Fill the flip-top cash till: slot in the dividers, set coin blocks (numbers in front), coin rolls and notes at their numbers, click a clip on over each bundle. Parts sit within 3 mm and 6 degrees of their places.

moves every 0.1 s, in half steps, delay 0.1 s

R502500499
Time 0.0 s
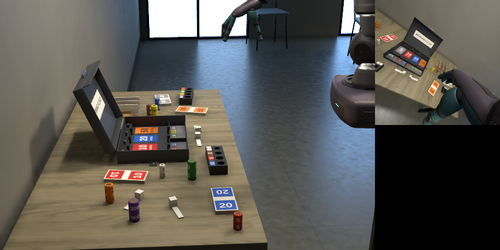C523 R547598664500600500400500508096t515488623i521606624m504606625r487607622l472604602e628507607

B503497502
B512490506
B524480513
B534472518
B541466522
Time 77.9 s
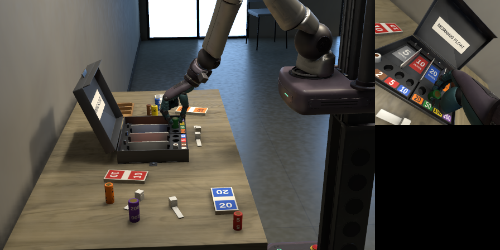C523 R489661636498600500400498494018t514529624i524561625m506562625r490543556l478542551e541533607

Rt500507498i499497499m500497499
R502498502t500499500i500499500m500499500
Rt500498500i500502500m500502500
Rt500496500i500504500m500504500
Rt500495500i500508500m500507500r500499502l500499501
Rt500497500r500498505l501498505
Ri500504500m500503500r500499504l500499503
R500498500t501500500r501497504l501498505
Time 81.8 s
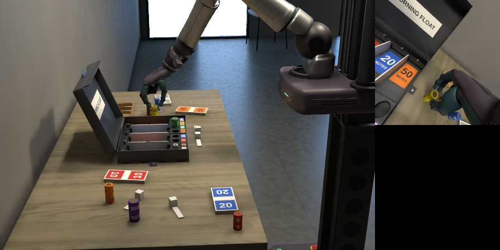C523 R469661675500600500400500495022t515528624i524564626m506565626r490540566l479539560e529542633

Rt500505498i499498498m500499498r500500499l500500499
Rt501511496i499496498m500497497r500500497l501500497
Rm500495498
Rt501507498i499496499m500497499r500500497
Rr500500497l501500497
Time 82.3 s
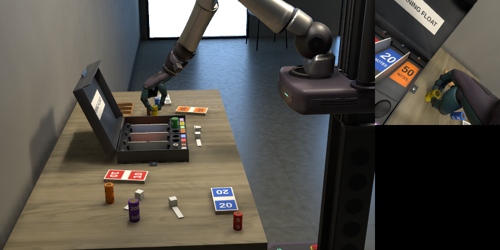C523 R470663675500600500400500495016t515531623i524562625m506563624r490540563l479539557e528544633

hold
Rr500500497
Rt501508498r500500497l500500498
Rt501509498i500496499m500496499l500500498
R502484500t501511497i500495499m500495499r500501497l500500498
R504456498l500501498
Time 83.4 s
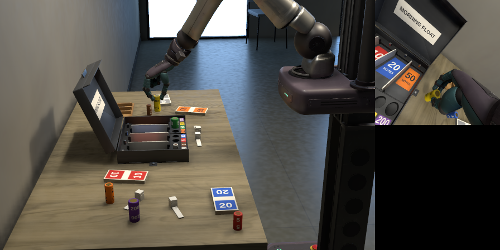C523 R473650669499600500400499495016t515532624i524562625m506563625r490541557l479541552e537533628

R585504375e557462439
R567526403r499501500
R545538440
R525536471
R511524491
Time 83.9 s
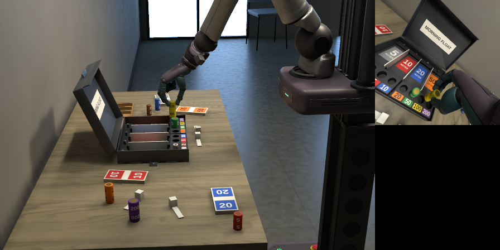C523 R488650647498600500400498494016t515532624i524562625m506563625r490542556l478541551e547525616

hold
hold
hold
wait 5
R502500500500500502500t500511497i499494499
R502502500500500504500
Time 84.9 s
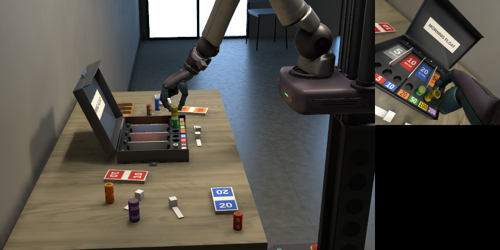C523 R489653645499600500400499494016t515532624i524562625m506563625r489543556l478541551e545527615

R502508500
R502510500
R502514500
R502512500
R502508502
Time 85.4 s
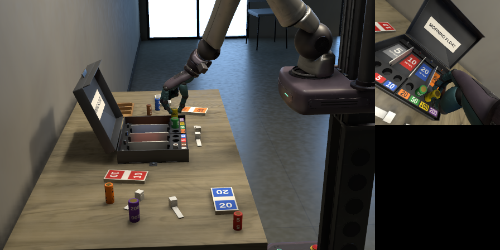C523 R489656645497600500400497494016t515531624i524562625m506563625r489543556l478541551e543529614

hold
hold
hold
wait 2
R502510500
R502520500
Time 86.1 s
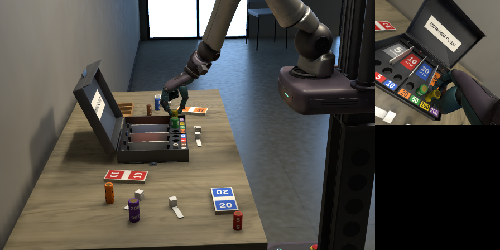C523 R489657645497600500400497494016t515531624i524562625m506563625r489543556l478541551e542530614

R502526500
R502522502
R502514502
hold
hold
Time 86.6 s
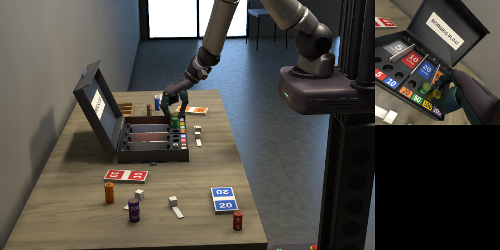C523 R489661645497600500400497494016t515531624i524562625m506563625r489543556l478541551e539533613

hold
Rt500509497i499496498m500495498
Rt500503499i500498499m500498499
R502498500t500499500i500501500m500501500
Rt500497500i500503500m500503500
Rt500496500i500505500m500505500
hold
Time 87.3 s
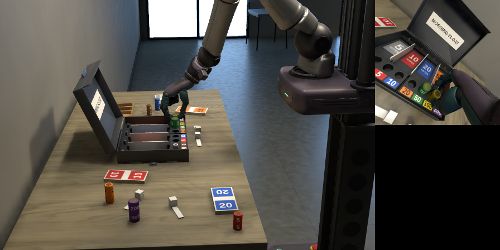C523 R489661645497600500400497494020t514529624i524564625m506565625r489543556l478541551e538533613

Ri500504500r500499502l500499501
Rt501499500r500499504l501497503
R500486504t501497500i500504500m500503500l501498505
R499460508r500499506
R484448532t500497500m501502500
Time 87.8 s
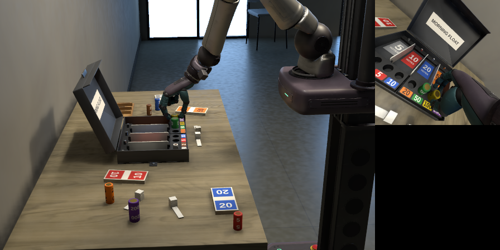C523 R489660645497600500400497494029t515525624i524570625m506570625r490541560l479539555e539533613

R461452573r500499505l500501503e509482553
R439470612500502498500t500499501r500500502l500500503e480508569
R424486638r500500502l500500502e457532576
R421494647500502496500l500500502e447548579
R420496651e443558578
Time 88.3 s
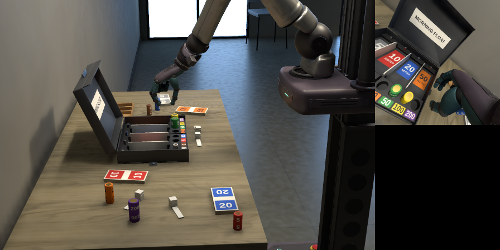C523 R479653662498600500400498495033t515523625i524571625m507571625r490540566l478539558e539531623

R427504642500500498500l501500501e445566573
R435516625500500498500
R451526595
R469534560
R486530530
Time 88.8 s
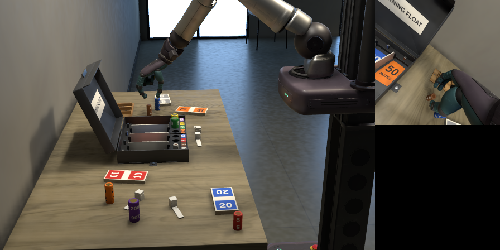C523 R465656688500600500400500495033t515523625i524571625m507571625r490540566l479539560e528544637

R496520513
hold
hold
hold
hold
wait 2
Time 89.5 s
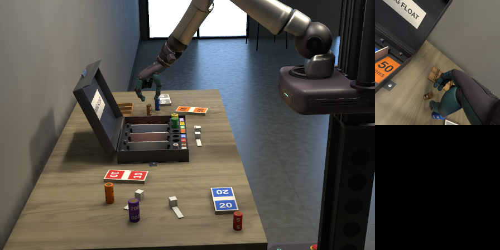C523 R464659690500600500400500495033t515523625i524571625m507571625r490540566l479539560e526548641

R498514498
R496530497t500507500i500495500m500494500
R498542498t500513500i500489500m500488500
R500540498t500513500i500489500m500488500
R502528500t500505500i500490500m500495500
Ri500495500
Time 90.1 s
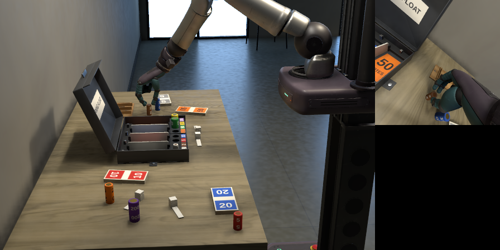C523 R463665690500600500400500495013t515533625i524562625m507561625r490540566l479539560e524552642

Rt501506498i499500500m500497499
Rt502512496i498499499m499495498r500500498l500500498
Rt502517494i498496498m499493497r500500497
Ri499493497m499492497l501500497
Rr500500497
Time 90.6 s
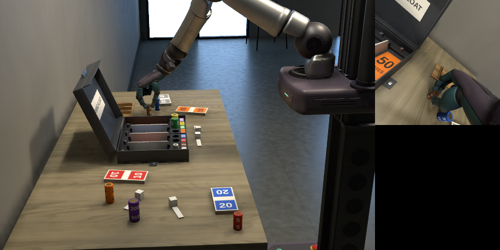C523 R463666690500600500400500495011t515535624i524561626m506560625r490540564l479539558e523553642

Rt501514496r500500497l501501498
Rl500500498
Rr500500497l500500498
R502484498
R503456494r500501497l500501498
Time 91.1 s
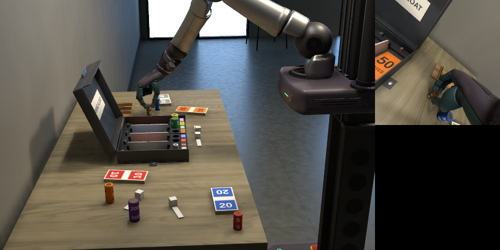C523 R463667690500600500400500495011t515535624i524560625m506560625r490540561l479540555e523553642

R509428473
R522410435
R535418395t501513496i498494498m500493497r500501498l500501498
R545440361500502500500t501514495i498493498
R551466343
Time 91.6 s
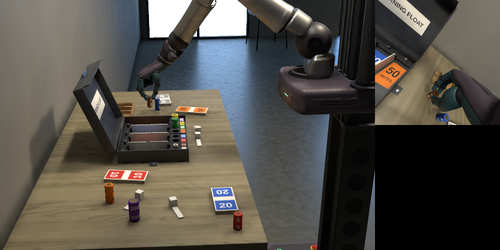C523 R465654682500600500400499495011t515535625i524561625m506560625r490541558l478541552e529542635

R554482334r500501499
R556490332500500500500
R558494330e564456416
R558496332e565464409
R558498330500500500500
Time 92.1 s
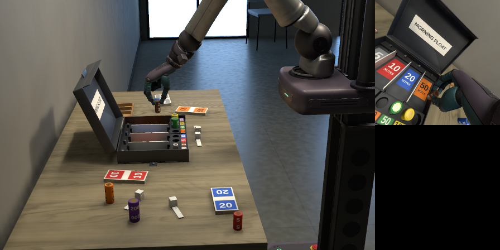C523 R475650649499600500400499496011t515535624i524561625m506560625r490542556l478541551e543528618

R558498332
R558500334
R555508342498500500500
R549520359
R537530393
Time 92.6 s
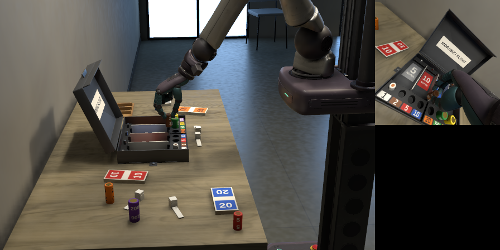C523 R486650615499600500400499496011t515535624i524561625m506560625r490542556l478541551e557524598

R524536431t500514496r499501500e520542413
R514532466e506538437
R506520485e499526462
Re498512484
R502502502500500502500e499504494
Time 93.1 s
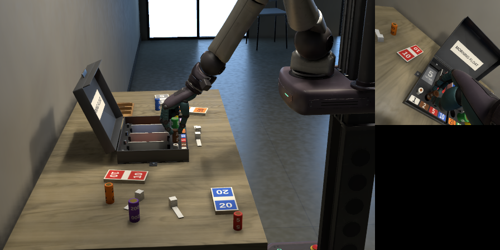C523 R491656600499600500400499496011t514535625i523561625m506560625r490543556l478541551e561531582

hold
hold
hold
hold
hold
hold
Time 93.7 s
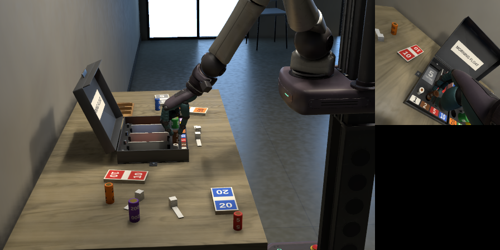C523 R491656600498600500400498496011t514535625i523561625m506560625r489543556l478541551e561531582

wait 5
R502502502502502498500
R502506502t499514495
R502510502
R502514504500500500500
R502512504
R502508502
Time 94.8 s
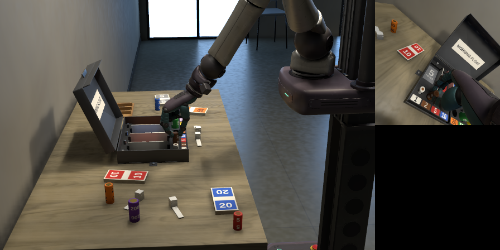C523 R491658600499600501400499497011t513535624i523560625m506560626r489543556l478541551e560532581

R502504502
hold
hold
Rt502514496m500492497
hold
R502504502
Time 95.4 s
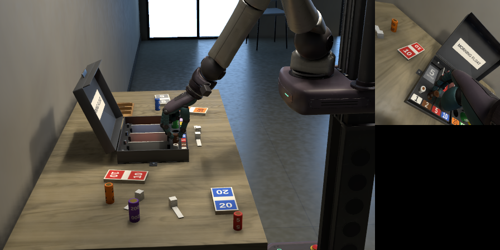C523 R491659600499600501400499497011t513535624i523560625m506560626r489543556l478541551e560534580

R502514502
R500522502
R500524502
R500520502
hold
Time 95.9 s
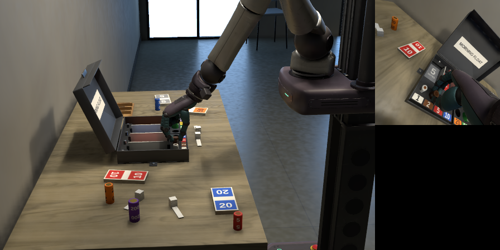C523 R491662600499600501400499497011t514534625i523560625m506560626r489543556l478541551e558537578

R502504502
hold
hold
Rt501507498i500497499m500496498
R502496502t500501500i500499500m500499500
Rt500498500i500502500m500502500
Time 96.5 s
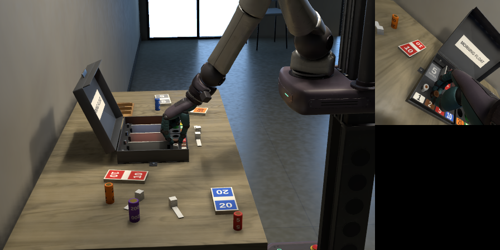C523 R491664600499600501400499497011t514534625i524560625m506560626r489543556l478541551e557538576

Rt500496500i500504500m500504500
Rt500493500i500507500m500507500r500499502l500499501
Rt501494499m500505499r500500504l501498503
Rt501497500i500502500m500502500r500499504l501498505
Ri500499500l501499503
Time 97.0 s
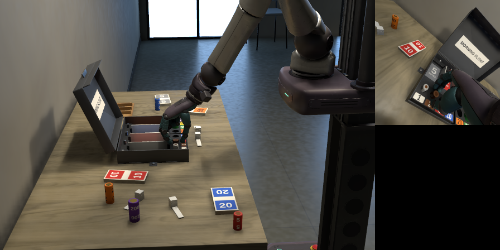C523 R491664600499600501400499497025t514527624i524567625m506567625r490542559l478540553e557538577

R500484500t501494500i500505500m500506500r501497504l500500502
R498456498l500500502
R485440474r500499504
R461440432r500500502
R438456391r500500502l501500502
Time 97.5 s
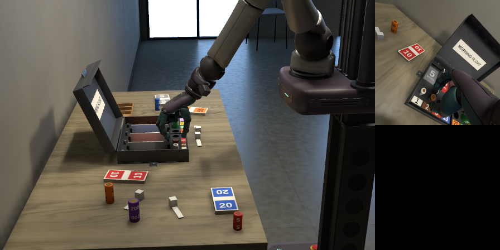C523 R490658598499600501400499497037t515521624i524572625m506573625r490540564l478539557e560533580

R423474362500498500500
R415486351r500500501
R415494349l500500501
R415496349
R415498347498500498500e442552491
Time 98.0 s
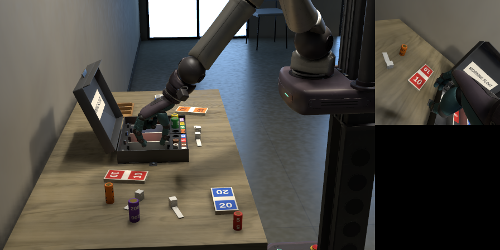C523 R474654570499600501400499496037t515521624i524572625m506573625r490540566l479539559e558533581

R415496347e436564490
R413496350e434576486
R418498357498498500500
R426504370
R441512396
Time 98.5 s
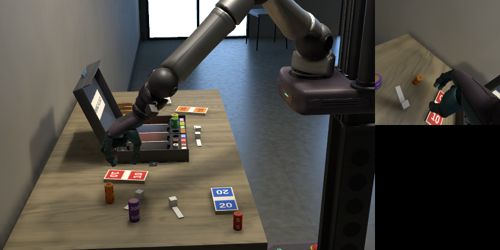C523 R456654540501600501400501496037t515521624i524572625m506573625r490540566l479539559e546546579

R461520428
R479520460
R492512483
R497504494
hold
